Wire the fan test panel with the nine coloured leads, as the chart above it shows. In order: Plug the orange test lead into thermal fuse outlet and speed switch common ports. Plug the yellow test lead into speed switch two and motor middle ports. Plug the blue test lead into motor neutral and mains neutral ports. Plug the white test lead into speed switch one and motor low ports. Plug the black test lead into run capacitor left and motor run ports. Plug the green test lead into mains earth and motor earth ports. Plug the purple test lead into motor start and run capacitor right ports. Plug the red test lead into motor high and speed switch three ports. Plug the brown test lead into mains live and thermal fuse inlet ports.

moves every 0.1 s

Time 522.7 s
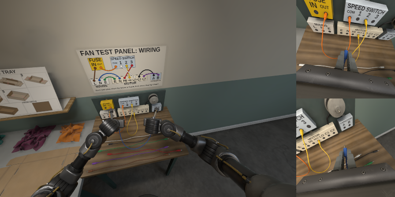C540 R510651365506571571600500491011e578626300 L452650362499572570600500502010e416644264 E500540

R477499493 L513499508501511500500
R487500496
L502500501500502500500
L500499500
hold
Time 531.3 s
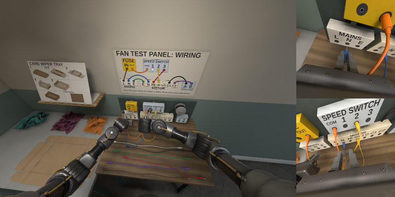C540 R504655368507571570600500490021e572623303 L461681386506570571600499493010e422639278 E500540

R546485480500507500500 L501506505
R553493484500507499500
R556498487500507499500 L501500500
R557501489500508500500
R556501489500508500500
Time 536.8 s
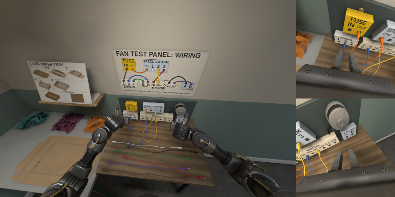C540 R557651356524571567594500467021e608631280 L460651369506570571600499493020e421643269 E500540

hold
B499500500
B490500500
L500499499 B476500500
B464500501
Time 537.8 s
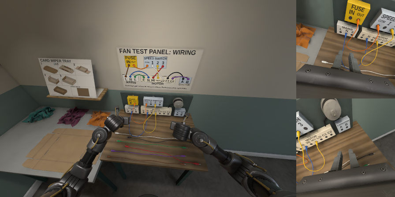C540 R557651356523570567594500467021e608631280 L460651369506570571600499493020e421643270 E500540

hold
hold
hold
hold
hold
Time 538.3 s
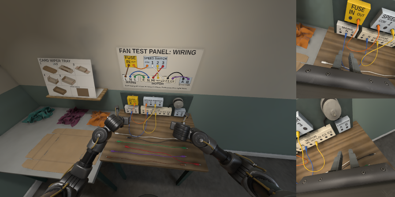C540 R557651356523570567594500467021e608631281 L460651370506570571600499493020e421643270 E500540

hold
hold
hold
R502505497500504500500 L494504497500495500500
R504514498500508500504 L488511497500489500503
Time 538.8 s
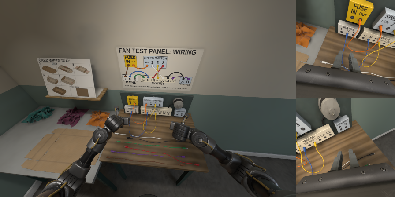C540 R558653356526571566593500463021e608631281 L458653369502570571600500498020e418642270 E500540

R505523500500513500500 L481519498500484500500
R506530501500517500505 L477523498500482500503
R507532500500518500500 L475524496499481500500
R508531497500518500500 L477523494499481500500
R507529496500519500500 L478522494500480500500
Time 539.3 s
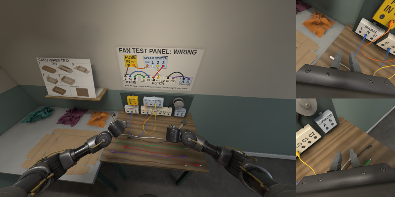C540 R562669355545570555577500436026e605628286 L446665367478570567595499532024e398628281 E500540

R505527497500519500500 L479521495500480500503
R504526499500518501500 L480521496499481500500
R503525499499518501503 L483521497499481500500
R502523499499518500500 L486520497499480501500
R501521498500518500500 L489519496500480500500
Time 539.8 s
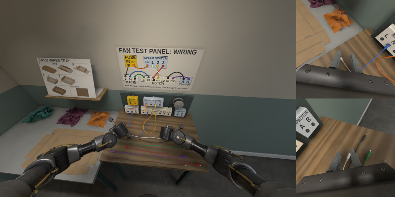C540 R564682354561571536551500414029e594631289 L437676365455571555577500564027e401624288 E500540

R501519498500518500500 L492517497500480500500
R500518498500518500500 L494517498500480500500
R499515499500515500500 L497516499499480500500
R500511500500511500500 L499516498499480500500
R500506500 L500516498500481500500
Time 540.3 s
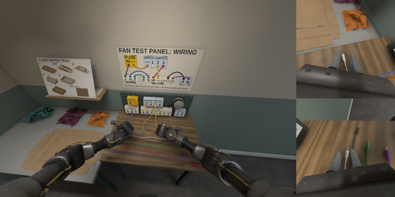C540 R564690353568571518527500404029e582632291 L435685364439571534549500587027e415627292 E500540

L500515498500481501500
L500513499500484501500
R501500500500500500500 L501510499500487500500
L500505499500492500500
hold
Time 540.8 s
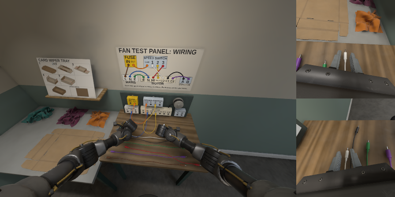C540 R564690354568571518526500404029e581632292 L434690363432570519527500596027e428629294 E500540

R499499499
hold
L500500500
hold
R501503501500501500495 L500502501500501499497
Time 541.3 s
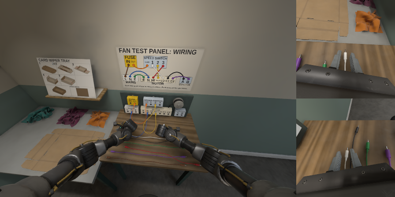C540 R564690353568571518526500404029e581632292 L434690364432571519527500596027e429629295 E500540

R503509503500503500500 L499506502
R502513503500504500500 L498511503500501500500
R501512502 L499514503500502500495
R500509503501501501500 L499513502e511504497
R500506505 L500510501
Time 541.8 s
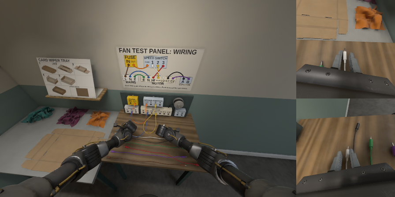C540 R565696355569571516522500402024e577632293 L434696365433571521529500596021e432630293 E500540

R499505504500500500500 L501507500
R499505502 L501505500
R499505501 L500504500
R500503500
L499501500
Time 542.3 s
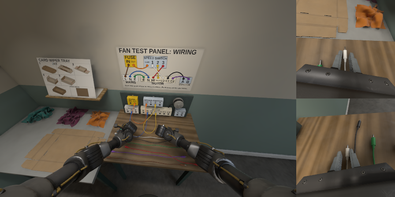C540 R564698356569571516522500402023e575631294 L434698365433571521529500596021e435630294 E500540

hold
R500500500500500500476 L499501500500500500478
hold
hold
hold
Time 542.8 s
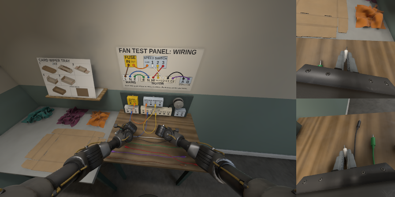C540 R564698356569571516522500402011e575631294 L434698365433571521529500596010e435630294 E500540

hold
hold
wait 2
R499494500 L501495499
R497486499500499500500 L502487499500502500500
R496480500500494500500 L503480500500508500500
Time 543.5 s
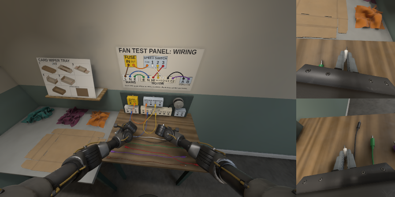C540 R564696356569571516522500403010e576631293 L434697364433571521530500595010e432630293 E500540

R495478500500488500500 L505477501500514500500
R495478501500485500500 L505478501500518500500
R495480502500484500500 L505481502500519500500
R495480503500484500500 L506481503500520500500
R496479503500483500500 L507479503500520500500
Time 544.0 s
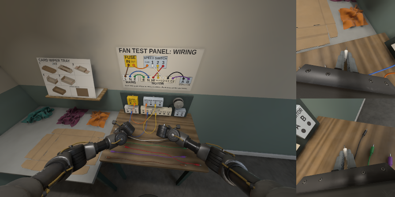C540 R561684357562571534548500412010e587631292 L437684366443571542559500581010e415628292 E500540

R496476503500483499500 L508476502500519500500
R495473503500482499500 L509473502500519500500
R494470503500482500500 L510470502500519500500
R494468503500482500500 L511468502500520500500
R494467503500481500500e519496495 L513467502500520500500
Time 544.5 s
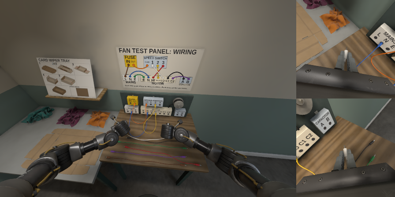C540 R558669358548571552574500433010e597629290 L442669367461571559584500555010e402624289 E500540

R493466504500480500500 L515467503500520500500
R489469507500481500500 L520469505500519500500
R485472512500481500500 L526471508500519500500
R477478520500481500500 L535477513500519500500
R471484528500482500500 L544483519500518500500
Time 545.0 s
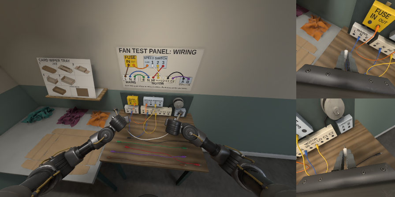C540 R552654363528571564592500460010e600630288 L453654370482571568597500525010e407631283 E500540

R466492533501484500500 L550491522500516500500
R464499536501486500500 L552495524501514499500e546505511
R464507539500487501500 L551498523501513499500e544501512
R468516540500488501500 L547498521500511500500e539497513
R478530536500492501500 L532498514500507500500e526496510
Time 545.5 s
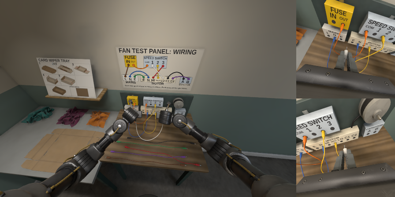C540 R532655383509571570599500488010e589623300 L481651383503571570600500496010e430634288 E500540

R490541532500496501500 L517499507501504499500
R498546527 L506500502
R502545524 L501500500500501500500
R503541519
R503535515
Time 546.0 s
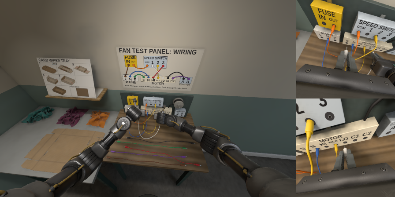C540 R529677398506571570600500492010e580617308 L486650385506571570600500491010e434633290 E500540

R503520509
R502508504
R502501501
hold
hold
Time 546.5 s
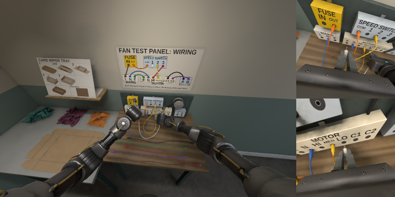C540 R530683400505571570600500492010e576617308 L486650385506571570600500491010e433633290 E500540

hold
hold
R500500503
R501500505
R500500506
R500500506
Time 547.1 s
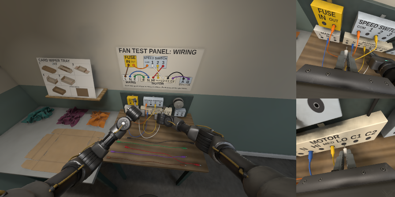C540 R530683402506571570600500492010e575616309 L486650385506571570600500491010e433633290 E500540

R501500506
R501499506
hold
R501500503
hold
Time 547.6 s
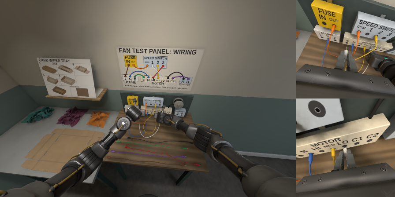C540 R530683404506571570600500492010e573615310 L486650385506571570600500491010e433633290 E500540

hold
R501500506
R501500511
R502500513
R502500514501500500500
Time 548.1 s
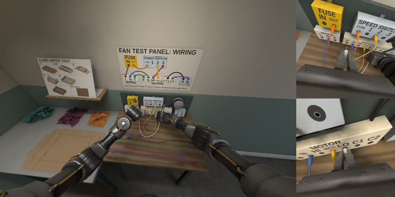C540 R530683407505572570600500492011e570614312 L486650385506571570600500491010e433633291 E500540

R502500512
hold
R501500506
R501500502
R501500500
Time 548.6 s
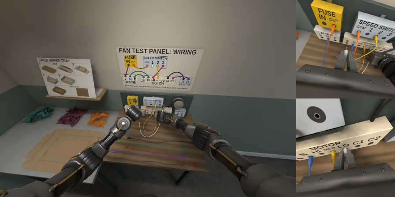C540 R530683406506571570600500492011e571614311 L486650385506571570600500491010e433633289 E500540

R500500498
R500500498
R500500498
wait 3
R500500498500500500511
hold
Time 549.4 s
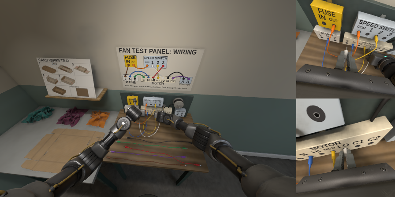C540 R530683406505571571600501492011e572614310 L486651385506571570600500491010e433633289 E500540

hold
hold
hold
hold
R500496496e506504497
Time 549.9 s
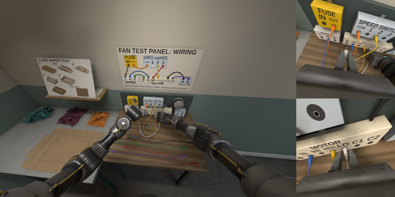C540 R530683405505571571600500492022e572614310 L486650385506571570600500491010e433633290 E500540

R499487489e516506494
R498476480
R498465473
R498457468
R499455467
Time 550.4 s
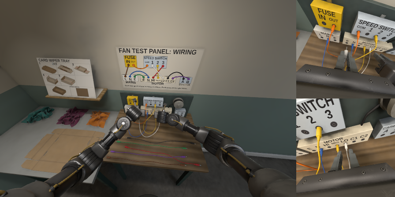C540 R529668394505571571600501492022e585617306 L486651385506571570600500491010e433633290 E500540

R507457467499503499500 L505500500
R520462467499506499500 L516500501
R535473470500510500500 L530500504
R549486475500513500500 L543500506501499500500
R552495481500513499500 L543502513
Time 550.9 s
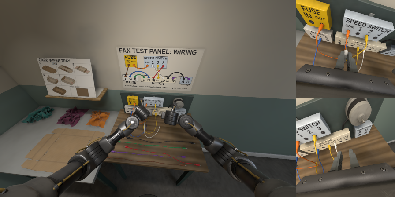C540 R546651377516571569597500477022e595626295 L500651387506570571600500492010e440629295 E500540

R548500485500512499500 L533505523
R533501490500510500500 L520506530
R514501495 L509506532e526484512
L502505525
R499500500499500499500 L499503514
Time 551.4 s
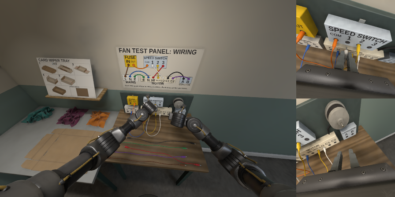C540 R557651373523571567594500467022e601629288 L508654401505571571600500492010e454620303 E500540

L499500505
hold
hold
L500500503
L501500506
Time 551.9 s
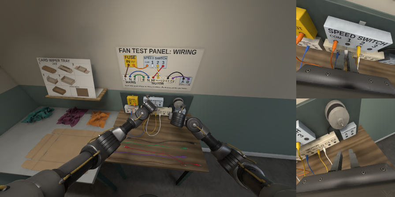C540 R557651374524571566594499467022e600629289 L507654403506570571600500492010e454619304 E500540

L501500506
L501500506
L501499506
L501499506
hold
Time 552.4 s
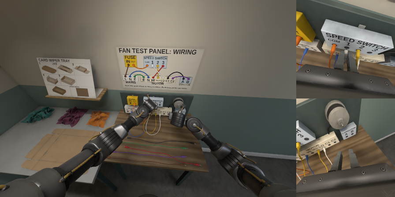C540 R557651374524571566594499467022e600629289 L508654406505571570600500492010e457616306 E500540

L500499502
hold
hold
L500499506
L500499510
L501499512
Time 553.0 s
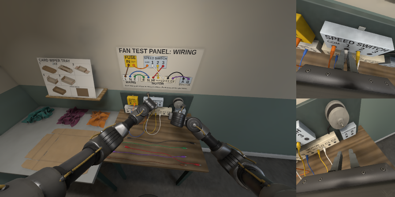C540 R557651374524571566594499467022e600629289 L508654408505571570600500492010e458614307 E500540

L501499513501500500500
L501499513
L500499508
L500499505
L499499501
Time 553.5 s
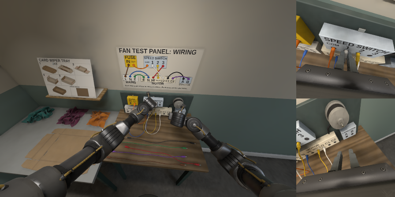C540 R557651374524571566594499467022e600629289 L508654409505572569600500492010e459612308 E500540

L499499498
L499499496
hold
hold
L500498498500500500500
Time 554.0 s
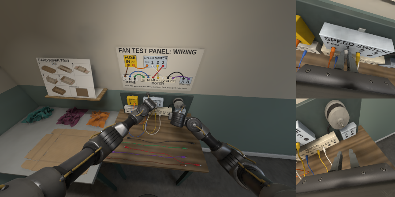C540 R557651373524571566594499467022e600629288 L508654407506570571600500492010e457614306 E500540

hold
hold
R500499499
L499499498500500500511
hold
hold
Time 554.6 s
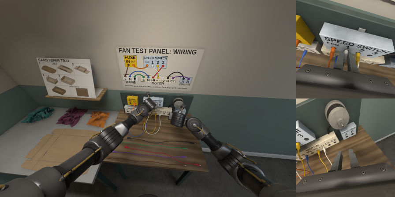C540 R557651373524571566594499467022e600629288 L508654408506571570600500492020e457614307 E500540

hold
L500499499
L499494493
L498487484
L496485469
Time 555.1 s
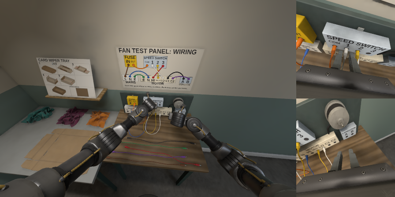C540 R557651373524571566594499467022e600629288 L507651404506571571600500492021e454617305 E500540

L496486455
L495491452
L496494457
L498498473
L500500490
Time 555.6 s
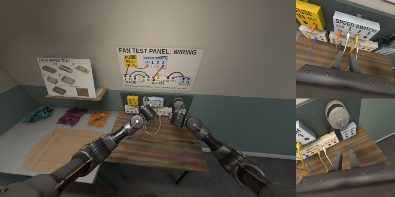C540 R557651374524571566594499467022e600629289 L506646383506570571600499492021e443626299 E500540

hold
hold
hold
hold
B498500497
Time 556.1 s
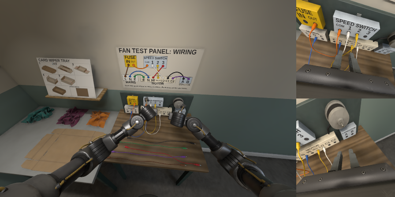C540 R557651373524571566594499467022e600629288 L506646383506571571600500492021e443626298 E500540

B489500486
B479501472
R502498496 L502497496 B475501467
B482500477
R500498498
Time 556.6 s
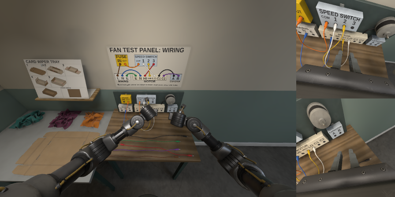C540 R557651374524571566594499467022e600629288 L506646383506571571600500492021e443626299 E500540

L496504506
hold
L498503504
hold
hold
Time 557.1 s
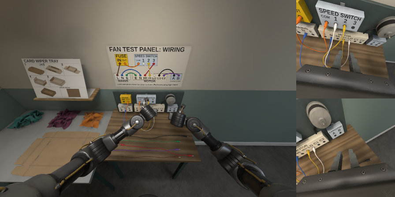C540 R557651373524571566594499467022e600629287 L506647383506571570600500492021e443626297 E500540

hold
hold
hold
hold
R508507494500506500500 L493503495500496500500
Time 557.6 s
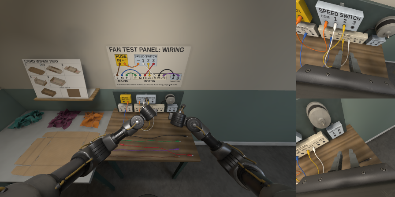C540 R557651373524571566594499467022e600629288 L506647383506571570600500492021e443626297 E500540

R516516489500512500503 L484507491500491500500
R522523487501516500500 L473514489500486500500
R524527487501518500504 L466519488500483500503
R525530486500519500500 L462521486500481500500
R524529486499519500500 L462520485500480500500
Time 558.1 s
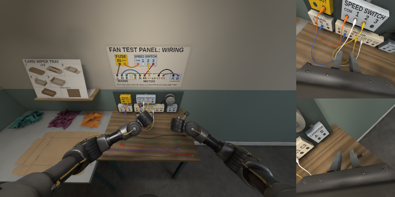C540 R569663367542571557581500442026e606626288 L492654377488571570598499518024e432624300 E500540

R522527486500520500500 L462520484500479500500
R518524488500520500500 L464520484499480501500
R514523491500520500500 L463520485499480501500
R511521493500520500503 L462520485499480500500
R508519495500519500500 L462521484500480500503
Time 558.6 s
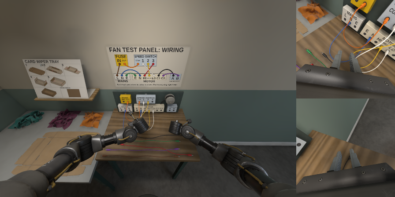C540 R578677362560571538554500416026e601628289 L471665369463571560585499553024e423622301 E500540

R505518496500519500500 L464520484500481500500
R502516497500520500500 L468520486500481500500
R501515498500520500500 L472520488499480500500
R500515499500519500500 L478520490499480501500
R500515499500519500500 L483521492499480501500
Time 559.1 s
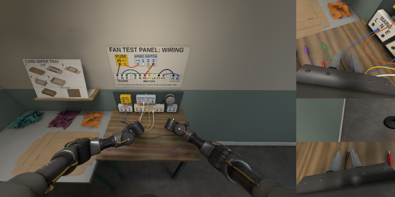C540 R580686361569571514520500402029e588629293 L455676362444571543561500580027e423624298 E500540

R500513498500517500500 L490521494500480500500
R500510498500513500500 L494520497500480500500
R499505499500508500500 L498520498500481500500
R500502500 L499520498500482500500e540503499
L500516498500485500500e537501499
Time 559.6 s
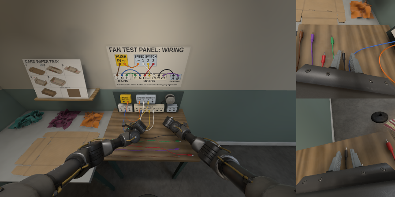C540 R579690360571570500500500400029e579628297 L452687360432571520528500596027e439628297 E500540

L501511499501489500500e527499499
L501505500501494500500e513499500
L500502500500498500500
hold
hold
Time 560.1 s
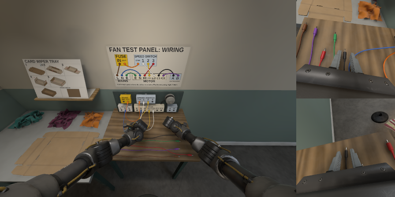C540 R580690360571571500500500400029e579628297 L452690359431571513518500598027e446627297 E500540

R501504501500500500496 L499506500500502500495
R502508502500500501493 L498512500500503500494
R502511503 L498513500
R502512502501501500500 L499511500500501500500
R501511501 L499508499
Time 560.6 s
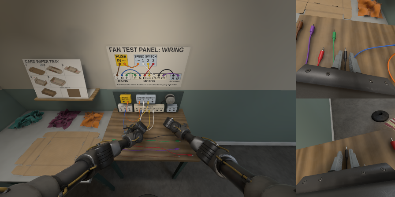C540 R581695361571571500499500400022e577627298 L451695360431571514520500598021e448629295 E500540

R499508501 L500504498
R499505500 L500504499
R500504500 L500506499
hold
R500501500
